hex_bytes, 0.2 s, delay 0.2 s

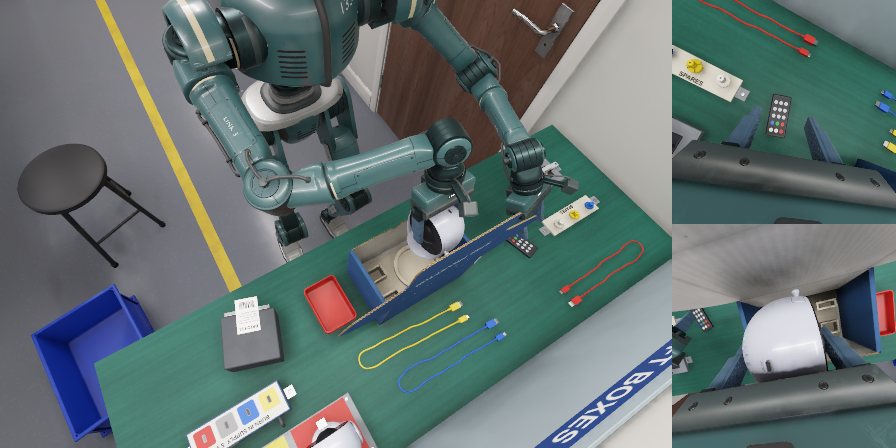R 221 671 327, 15 96 -25, -86 1 -50, 92. L 493 804 393, 39 84 -39, -71 0 -71, 60. Base. Camera 897, 2 90 44, 100 -2 0

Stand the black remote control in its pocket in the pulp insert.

7D580297580080080036C7BD7EC9367FE8057E373C800800800
